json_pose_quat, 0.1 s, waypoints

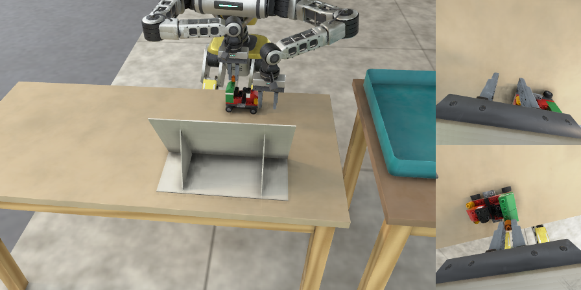R 294 63 124, 0 0 -100, 10 -100 0, 14. L 408 220 92, 0 0 -100, 9 -100 0, 42. Base. Camera 1622 380 948, -73 -21 -65, -26 97 -3
{"right": {"position": [0.294, 0.063, 0.124], "rotation": [0.000, 0.999, 0.048, 0.001], "gripper": 0.014}, "left": {"position": [0.408, 0.220, 0.092], "rotation": [0.000, -0.999, -0.044, 0.002], "gripper": 0.042}, "base": [0.000, 0.000, 0.000]}

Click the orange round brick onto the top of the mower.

{"right": {"position": [0.294, 0.063, 0.117], "rotation": [-0.001, 0.999, 0.047, -0.002], "gripper": 0.000}, "left": {"rotation": [0.002, -0.999, -0.044, 0.000]}}
